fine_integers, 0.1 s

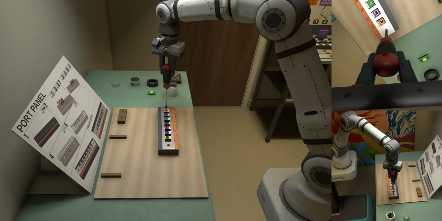R 463 -443 215, -1 0 -100, 89 -45 -1, 31. Base. Camera 529 409 674, -6 -80 -60, -100 5 3
46333,-44326,21495,-26745,-16392,187,3124,0,0,0

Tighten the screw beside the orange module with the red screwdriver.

46230,-44243,21175,-28543,-13017,114,2637,5,0,0
